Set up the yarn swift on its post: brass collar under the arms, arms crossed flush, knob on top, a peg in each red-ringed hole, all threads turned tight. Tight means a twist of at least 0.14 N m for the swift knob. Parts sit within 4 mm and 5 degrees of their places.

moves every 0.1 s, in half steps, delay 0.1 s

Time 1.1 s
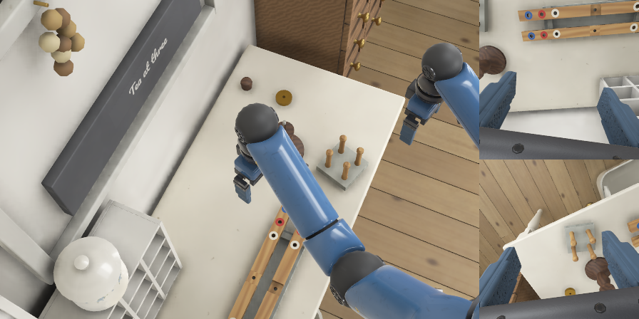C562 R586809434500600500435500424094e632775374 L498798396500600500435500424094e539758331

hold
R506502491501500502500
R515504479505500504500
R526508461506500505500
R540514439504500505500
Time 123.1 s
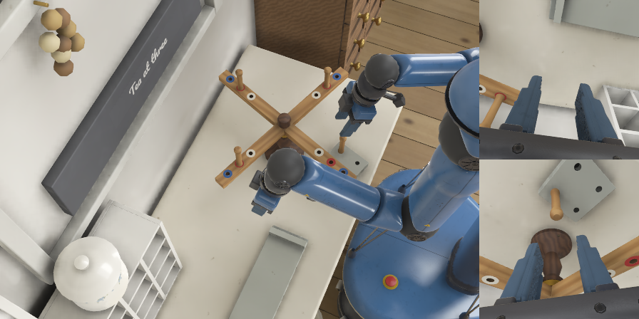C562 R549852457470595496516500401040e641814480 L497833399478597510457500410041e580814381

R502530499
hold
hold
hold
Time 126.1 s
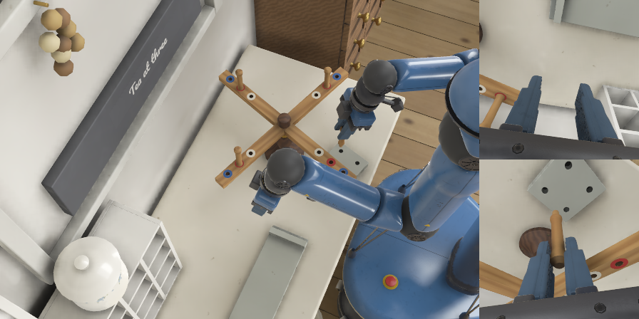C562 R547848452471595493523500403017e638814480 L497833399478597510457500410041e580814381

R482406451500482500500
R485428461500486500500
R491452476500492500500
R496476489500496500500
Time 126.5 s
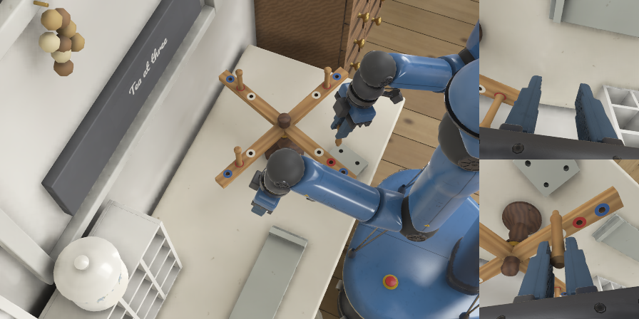C562 R543830442472595490534501406017e625814475 L497834399478597510457500410041e580814381

R499492496
hold
hold
R496502491
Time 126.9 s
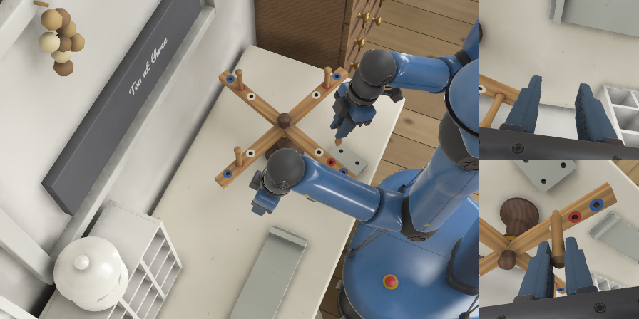C562 R543828441472595490535500406017e622814473 L497833399478597510457500410041e580814381

R490504480
R487506471
R485510467
R487512471497500499500
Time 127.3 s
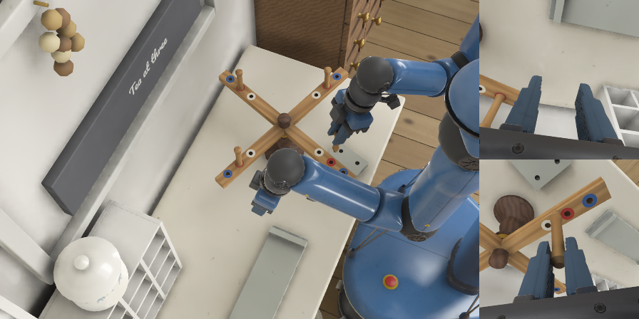C562 R541829437472595490535501406017e620814472 L497833399478597510457500410041e580814381

R490512478
R495512487
R497510493
R499510498
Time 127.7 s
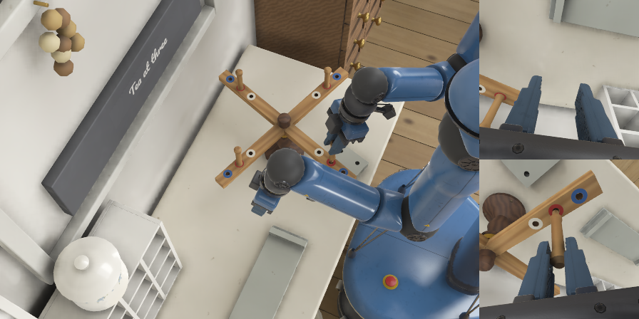C562 R539832432472595489535499406017e618813471 L497833399478597510457500410041e580814381

R500512500
R502514499
R502514499
R500510500
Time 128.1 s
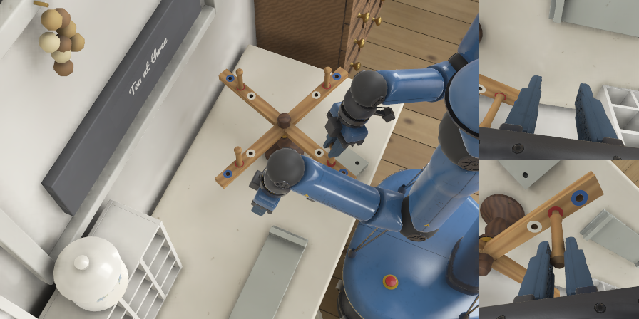C562 R539835432472595489535500406017e619814471 L497833399478597510457500410041e580814381

R500504500
hold
hold
R500508500
R500518500
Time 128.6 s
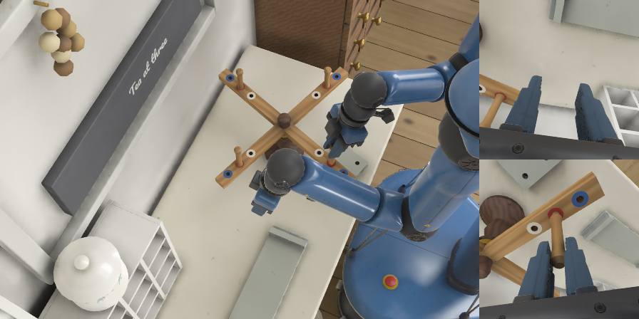C562 R539836432472595489535500406017e619814471 L497833399478597510457500410041e580814381

R502518499
R502514499
R500510500
hold
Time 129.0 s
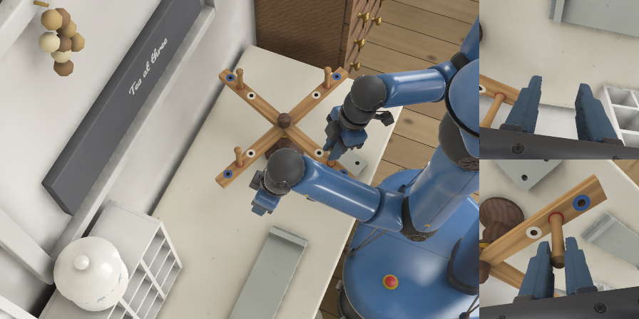C562 R539838432472595489535500406017e621814472 L497833399478597510457500410041e580814381

hold
hold
R500498500
R503492501499498498500
R511492511500488500500
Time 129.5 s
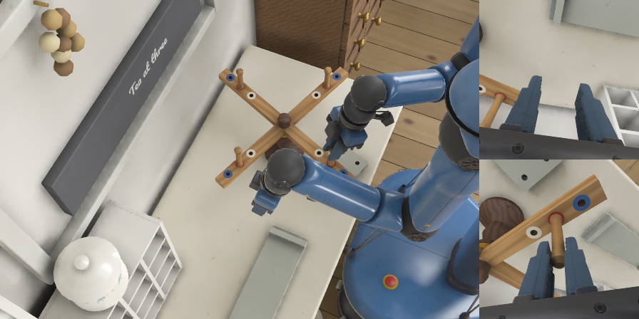C562 R539838432472595489535500406017e620814472 L497834399478597510457500410041e580814381

R521496522500478500500
R531498537500466500500
R537498546500460500500
R529500543500464500500
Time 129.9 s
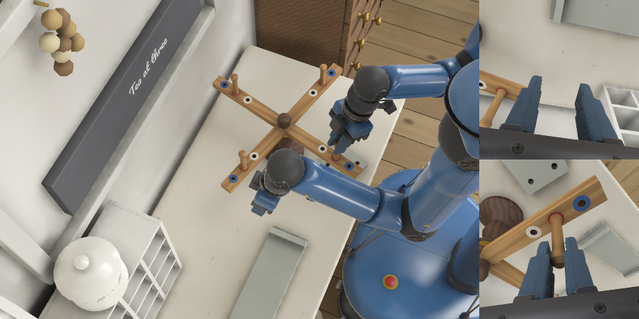C562 R543837437474595484550499413017e625814475 L497833399478597510457500410041e580814381

R518500532502472499500
R509500518502484499500
L499500498
hold
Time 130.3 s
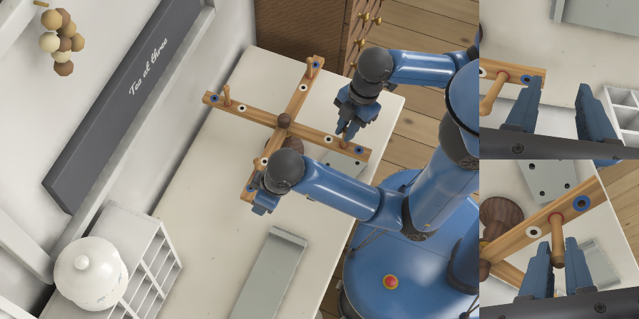C562 R547837444478595480567499426017e630815477 L497833399478597510457500410041e580814381

hold
R499500498500502500500
hold
R499500496500502500500
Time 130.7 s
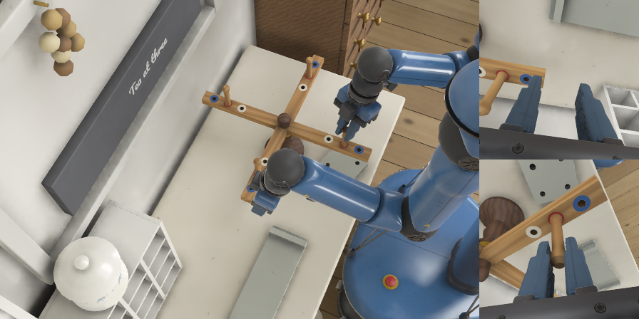C562 R547837444478596480567500426017e630815477 L497833399478597510457500410041e579814381

R499500496500504500500
hold
hold
hold
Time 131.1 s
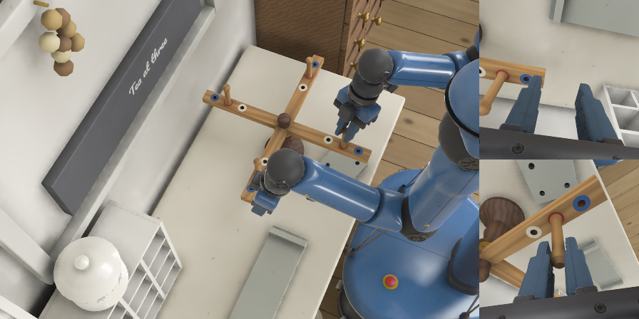C562 R547837443478596480565500424017e629815477 L497833399478597510457500410041e579814381

R500498500500500500523
hold
hold
R500500500
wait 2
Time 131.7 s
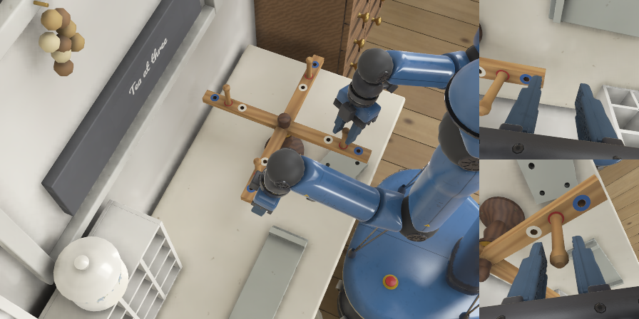C562 R547837443478596481565500424038e629815477 L497833399478597510457500410041e579814381

hold
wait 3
R500478500499500503500
R502454499498500505500
R509438507497500508500
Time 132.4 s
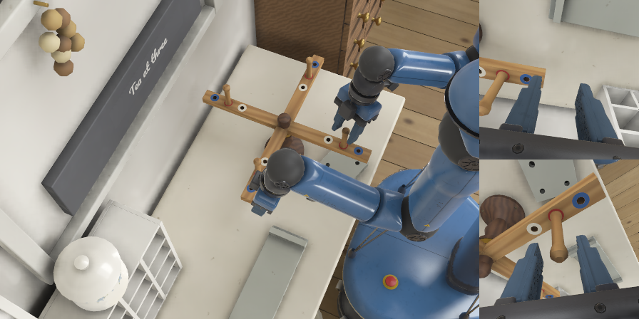C562 R547834443477595480565500424040e629815477 L497833399478597510457500410041e579814381

R524438519499500509500
R551472538503500503500
R575516557507500495500
R587546565512500487500
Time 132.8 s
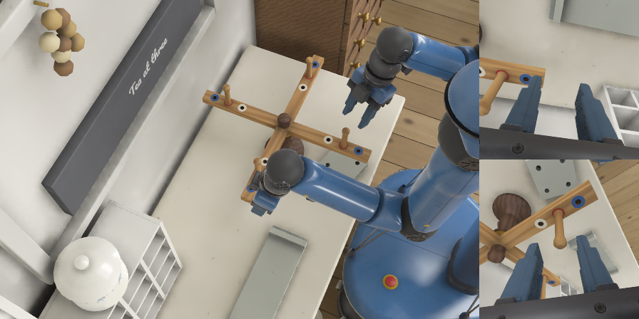C562 R555825449473594481565503424040e633815478 L497834399478597510457500410041e579814381

R589560565514500480500
R584562562515500477500
R578558558513500478500
R559546544510500486500
